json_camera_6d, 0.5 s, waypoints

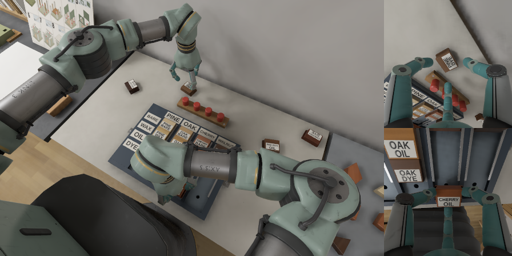R -51 176 583, 8 50 86, 50 73 -46, 45, tips 0 -33 146, 31 19 147, -20 12 144. L -14 -192 770, 2 47 88, 64 -69 35, 67, tips 0 42 146, 35 -21 146, -36 -20 146. Base. Camera 655, -2 -47 -88
{"right": {"position": [-0.051, 0.176, 0.583], "rotation": [0.860, -0.473, 0.193, 0.505, 0.728, -0.464], "gripper": 0.045, "thumb": [0.000, -0.033, 0.146], "index": [0.031, 0.019, 0.147], "middle": [-0.020, 0.012, 0.144]}, "left": {"position": [-0.014, -0.192, 0.770], "rotation": [-0.769, -0.556, 0.314, 0.638, -0.685, 0.351], "gripper": 0.067, "thumb": [0.000, 0.042, 0.146], "index": [0.035, -0.021, 0.146], "middle": [-0.036, -0.020, 0.146]}, "base": [0.000, 0.000, 0.000]}

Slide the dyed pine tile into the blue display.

{"right": {"position": [-0.052, 0.175, 0.583], "rotation": [0.860, -0.472, 0.193, 0.504, 0.728, -0.465], "gripper": 0.030, "thumb": [0.000, -0.021, 0.142], "index": [0.018, 0.005, 0.141], "middle": [-0.015, 0.009, 0.142]}, "left": {"position": [-0.013, -0.192, 0.777], "rotation": [-0.768, -0.559, 0.312, 0.640, -0.687, 0.345], "gripper": 0.067, "thumb": [0.000, 0.042, 0.147], "index": [0.035, -0.021, 0.146], "middle": [-0.035, -0.021, 0.146]}, "base": [0.000, 0.000, -0.001]}
